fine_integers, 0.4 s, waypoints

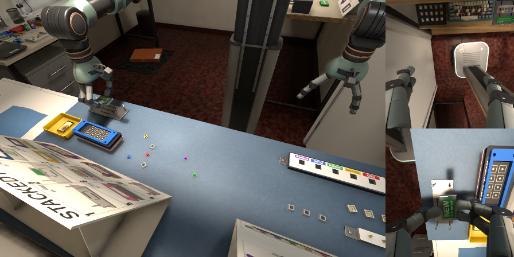R 393 -420 74, 0 1 -100, 100 -1 0, 24, tips 0 -23 130, 12 18 131, -12 18 131. L 175 258 63, -1 0 -100, -13 -99 0, 126, tips 0 75 145, 12 -74 147, -12 -74 147. Base. Camera 752 27 471, -62 -24 -75, -33 94 -3
39267,-41964,7379,-22261,-22088,-71,2358,0,-2279,12951,1152,1789,13083,-1151,1790,13080,17488,25780,6341,31336,-2058,-149,12610,0,7515,14544,1151,-7408,14653,-1152,-7408,14653,0,0,0

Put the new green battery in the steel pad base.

39075,-41415,7732,-22304,-22139,-27,892,0,-1828,12719,1151,1424,12907,-1151,1478,12938,17261,26282,6219,31296,-2060,-124,12610,0,7516,14543,1151,-7410,14652,-1151,-7410,14652,-28,-1507,-445
